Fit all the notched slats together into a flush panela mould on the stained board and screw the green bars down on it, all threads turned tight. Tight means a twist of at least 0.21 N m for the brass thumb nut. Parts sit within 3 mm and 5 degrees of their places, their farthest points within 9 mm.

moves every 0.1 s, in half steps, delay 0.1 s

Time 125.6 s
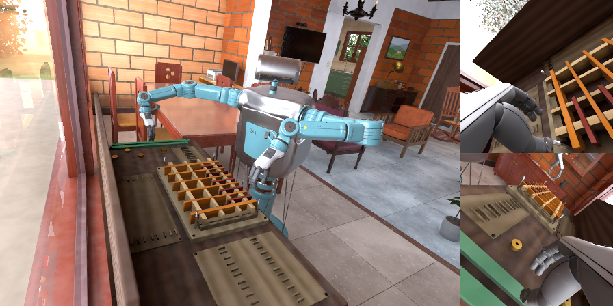C523 R405636585500600500547499412034t515522624i523572625m507571625e448572640 L542612449500600500567500575040t515481624i523426625m506426625e632556463

R500504500
R501520504
R502534503
R502538503
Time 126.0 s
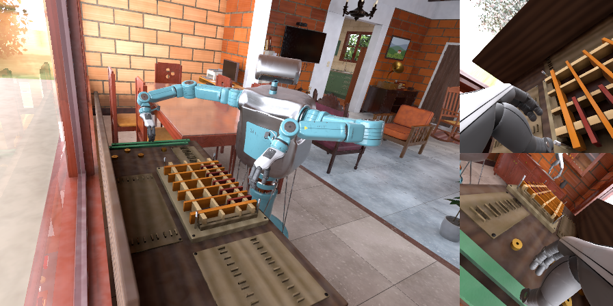C523 R405637585500600499547499412034t515522624i524572625m507571625e448573640 L542612449500600500567500574040t515481624i523426625m506426625e632556463

R501536502
R500532500
R500526500
R500514500
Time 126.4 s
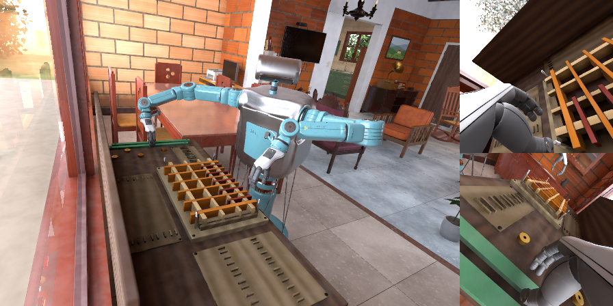C523 R405644585500600500547499412034t515522624i524572625m507571625e448575639 L542612448500600500567500574040t515481624i523426625m506426625e632556463

R500504500
hold
Rt500502500i500497500m500498500
Rt500504500i500495500m500496500
Rm500496500
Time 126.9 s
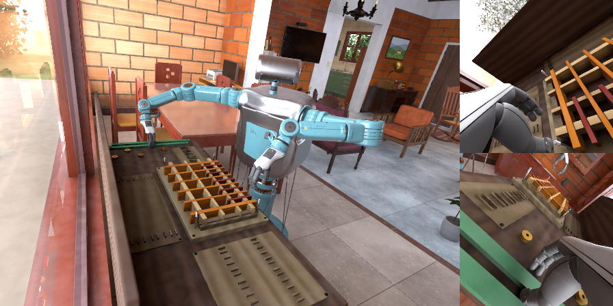C523 R405647585500600500547500412033t515523624i523570625m507570625e448576639 L542612448500600500567500575040t515481624i523426625m506426625e632556463

Rt500504500i500495500m500495500
Rt500504500i500495500m500495500
Ri500495500m500495500
Rt500504500i500495500m500495500
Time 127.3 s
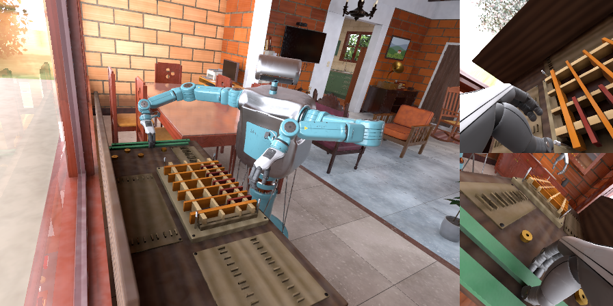C523 R405647585500600500547500412022t515527624i524564626m507564625e448576639 L542612448500600500567500575040t515481624i523426625m506426625e632556463

Rt500502500i500498500m499499500
Rt501510497i499496498m499497498
Rt501517495i499493497m499494497
Rt501518495i499492497m500493497
R500500500t501517495i499491497m500492497
hold
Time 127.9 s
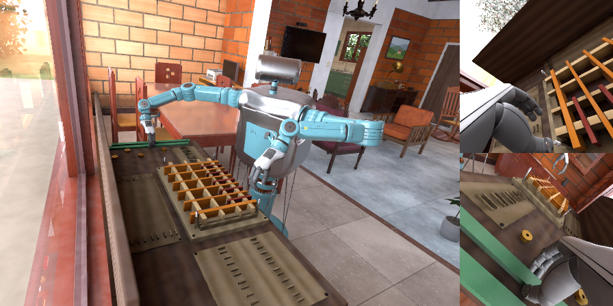C523 R405647585500600500547500412019t515529624i524563625m506563625e448576639 L542612448500600500567500575040t515481624i523426625m506426625e632556463

hold
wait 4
R500496500
R500480500
R500458497501502502500
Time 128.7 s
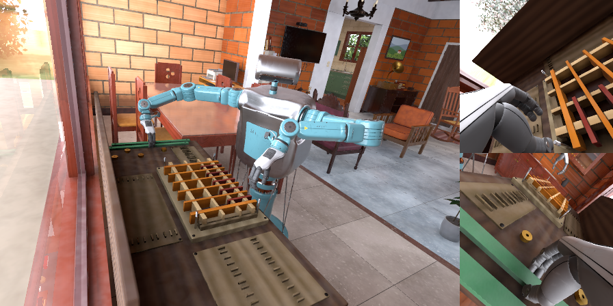C523 R405646585500600500547500412019t515529624i524562625m507563625e448576639 L542612448500600500567500575040t515481624i523426625m506426625e632556463

R508436484501506502500
R518420467502512499500
R530422443500522497500
R538434424499528498500
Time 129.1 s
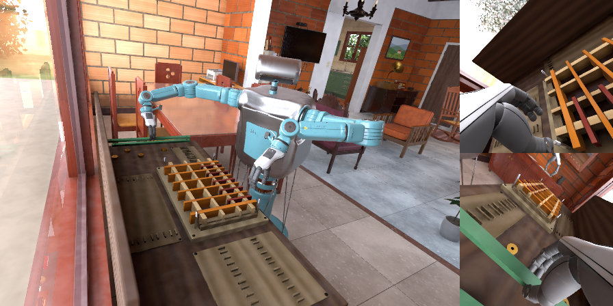C523 R407634582500600500543501410019t515529624i524562625m507563625e449572643 L542612448500600500567500575040t515481624i523426625m506426625e632556463

R544448412500532500500e502480506
R548458407500536500500e498480494
R551466405500536500500e495482486
R551470405499536498500
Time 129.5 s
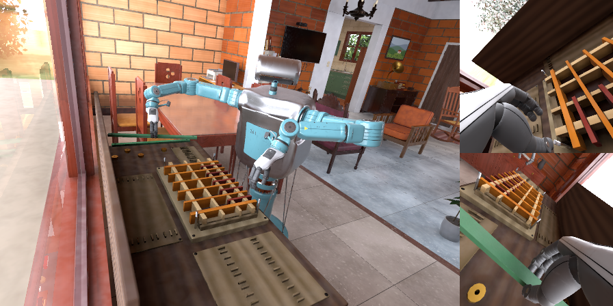C523 R417622561500600501518501402019t515529624i524562625m507563625e449568644 L542612448500600500567500575040t515481624i523426625m506426625e632556463

R550476403499538498500
R551480400497538500500
R552482402497538500500
R552484402499538498500
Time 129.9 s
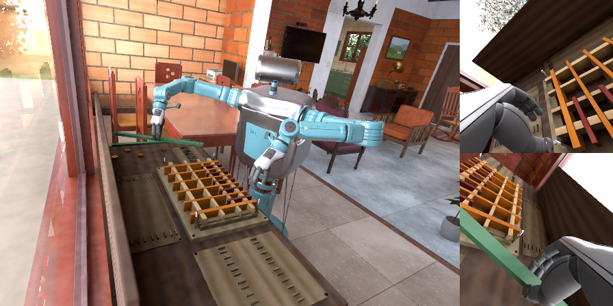C523 R428617540500600500491500400019t515529624i524562625m507563625e447564635 L542612448500600500567500575040t515481624i523426625m506426625e632556463

R553486401499538498500e490464410
R553488401500538500500 L497500500
R552490402500538500500 L485498494500502500500
R551494400497540500500 L468498487500506500500
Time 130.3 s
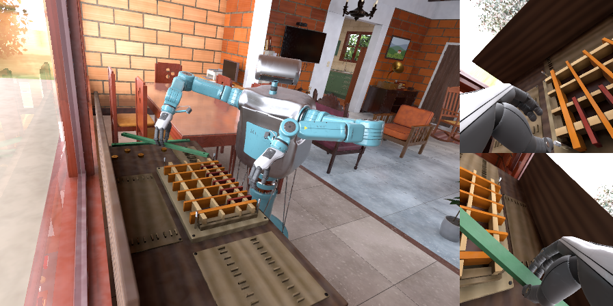C523 R439614519500600501464501407019t515529624i524562625m507563625e444557617 L542612448500600500567500574040t515481624i523426625m506426625e632556463

R551496400497540500500e522478382 L442494476500512500500
R551498400500538500500e534480375 L423492470500514500500
R551498400500538500500e544490375 L412490466500516500500
R553502401498538501500e555498380 L408490463501518502500
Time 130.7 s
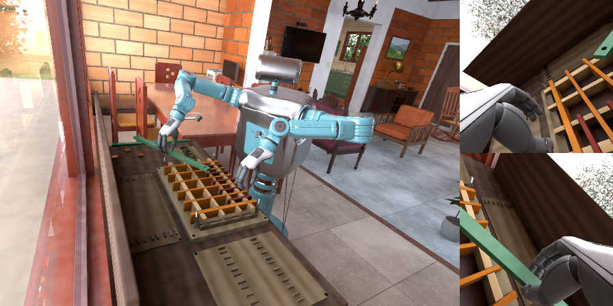C523 R450613498500600501440501420019t515529624i524562625m507563625e449553592 L529610443501600500573499568040t515481624i523426625m506426625e621554461

R553502401498538501500e569502379 L404488461500518503500
R553504401498536501500e580514383 L405490463498516501500
R549512404499534498500e589526392 L405492463498516501500
R544514412499532498500 L404494461498518501500
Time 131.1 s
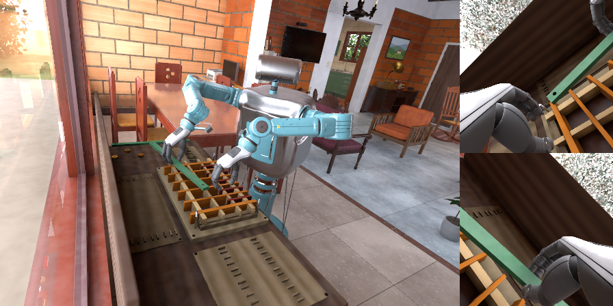C523 R461614477500600501420501440019t515529624i524562625m507563625e463554566 L509608435501600501581499559040t515481624i523426625m506426625e602553460

R535516437498524501500t503517495 L410496462498518501500
R523518461500516503500e557538456 L419500468498514501500
R509512481 L441506477500510503500
L462512486498508501500
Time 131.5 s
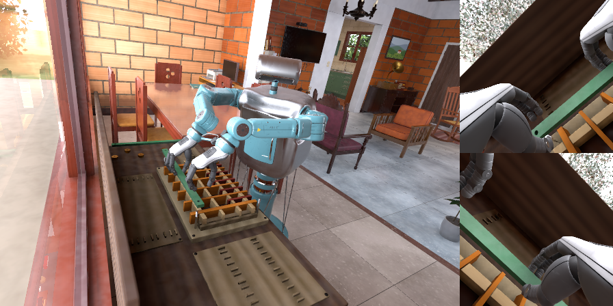C523 R467618465500600501412501453019t516529624i524562625m507562625e480561550 L490608428500600501587499549040t515481624i523426625m506426625e581558464

R500498500 L484508492
hold
hold
hold
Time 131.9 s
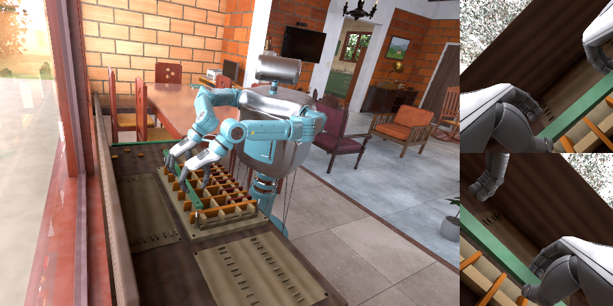C523 R467618464500600500412500453019t516529624i524562625m507562625e481562549 L487609427500600500589500546040t515481624i523426625m506426625e574561467

R497510502500498500500
R494518502 L500504500
R494516502500498500500 L497514500
R498506501 L498526501
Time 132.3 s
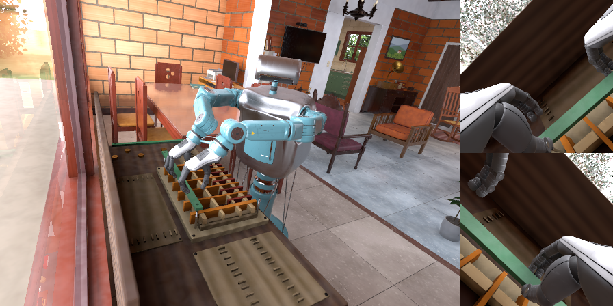C523 R466621465500600500412500452019t516529624i524562625m507562625e480563549 L487610427500600500589500546040t515481624i523426625m506426625e574561467

L498536501
Rt501517495 L500544503t501497500i500502500m500503500
L498540501t501495500i500504500m500505500
L500528500
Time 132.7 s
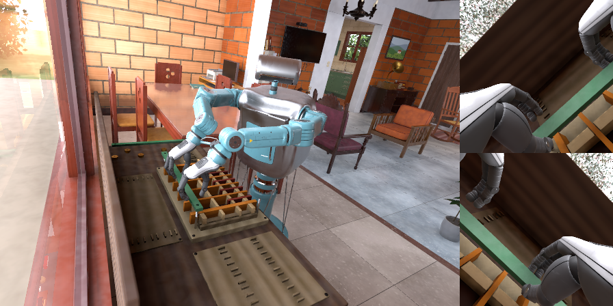C523 R466621465500600500412500452019t516529624i524562625m507562625e480564550 L486618427500600500589500546038t515480624i523427625m506427625e574565466

L500514500t500496500i500504500m500505500
Lt500496500i500504500m500505500
Li500504500m500505500
Lt500496500i500504500m500505500
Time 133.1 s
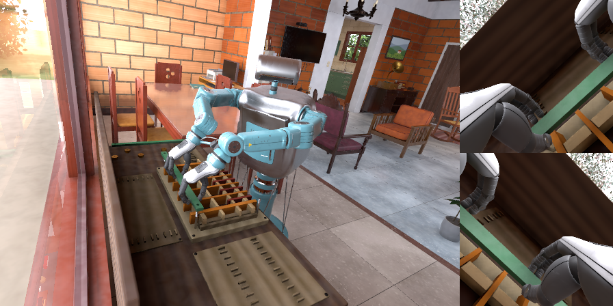C523 R466621465500600500412500452019t516529624i524562625m507562625e480564550 L486621427500600500589500546027t515475624i523432625m506434625e574567466

Lt500496500i500504500m500505500
Lt500499500i500504500m500505500
Lt500501500i500504500m501500500
Li500504500
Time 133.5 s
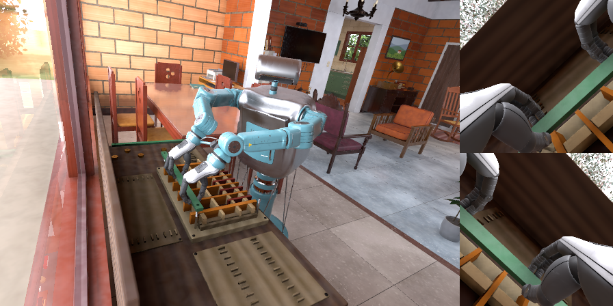C523 R466621465500600500412500452019t516529624i524562625m507562625e480564550 L486621427500600500589500546022t515474625i524436625m506437626e574567466

Li500502500
Lt500491498i500502499m500505498
Lt501484496i499505498m499509497
Lt501479494i499508497m499510496
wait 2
R500500500e499510498 L500502500t502482495
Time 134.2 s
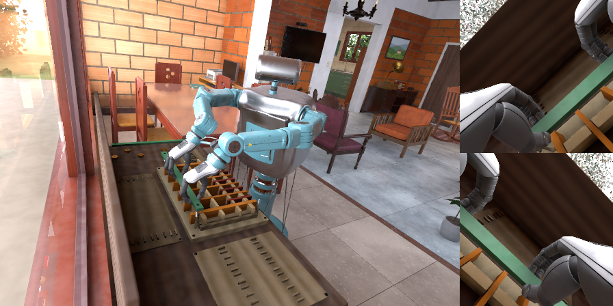C523 R466621465500600500412500452019t516529624i524562625m507562625e480564550 L486621427500600500589500546019t515472624i524438625m507438625e574567466

R500504500e497516500 L500506500
R500506500e499514498 L499508498501502502500
R500508500501502502500e503512498 L499508498
R500506500e503512498 L500508500
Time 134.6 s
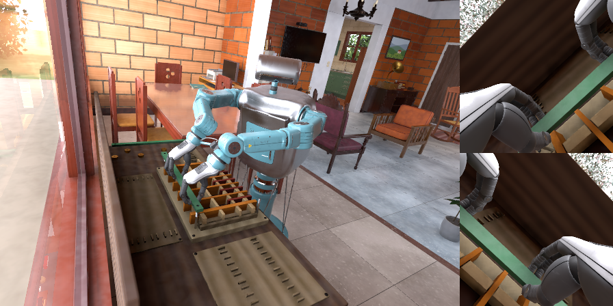C523 R466622465500600500412500452019t516529624i524562625m507562625e479566550 L486622427500600500589500546019t515472624i524438625m507438625e574568466

R502508499e500514500 L500510500
R500510500e498514501 L500510500
R500512500e498514501 L500512500
R500510500e498512501 L500510500
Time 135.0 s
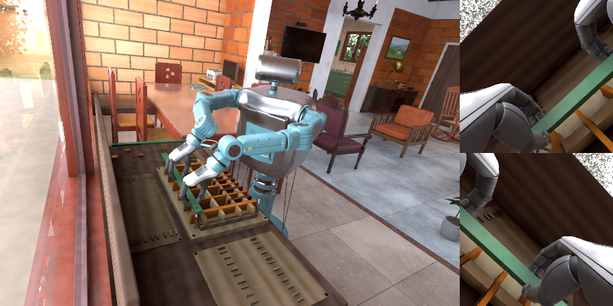C523 R466624465499600501412500453019t516529624i524562625m507562625e480569549 L486624427499600500589500546019t515472624i524438625m507438625e574569466

R500510500e498514501 L500512500e497500502
R500510500e500514500 L500510500
R500510500e502512499 L500508500
R500512500e500512500 L500510500
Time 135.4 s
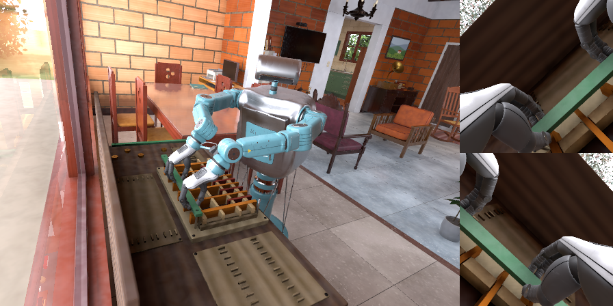C523 R466626465499600501412500453019t516529624i524562625m507562625e479572549 L486626427499600500589500546019t515472624i524438625m507438625e574569466

R500510500 L500512500
R500510500 L500512500
R500510500 L500510500
R500510500 L500510500
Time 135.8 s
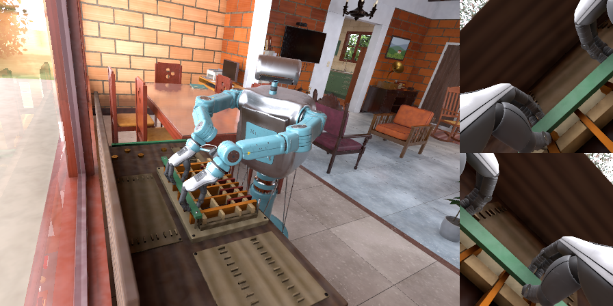C523 R466628465499600501412500453019t516529624i524562625m507562625e479574549 L486628427499600500589500546019t515472624i524438625m507438625e573570466

R500510500 L500510500
R500510500 L500510500
R500510500 L500510500
R500508500 L500508500
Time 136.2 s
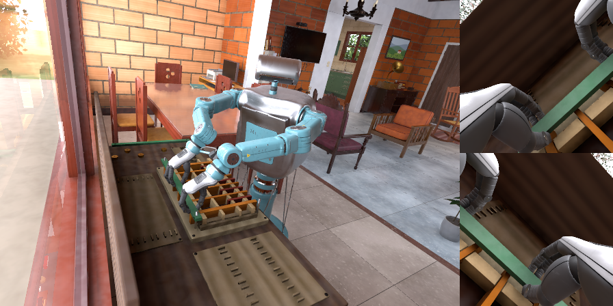C523 R466630465499600501412500453019t516529624i524562625m507562625e480575549 L486630427499600500589500546019t515472624i524438625m507438625e573572466

L500504500
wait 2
Rt500509498i499496499m500496499 Lt501491498i499504499m500505499
R500500500t500499500i500499500m500499500 L500500500t500501500i500501500m500501500
R500498500i500501500m500501500 L500498500i500499500m500499500
R500494500t500499500i500502500m500502500 L500494500m500500499
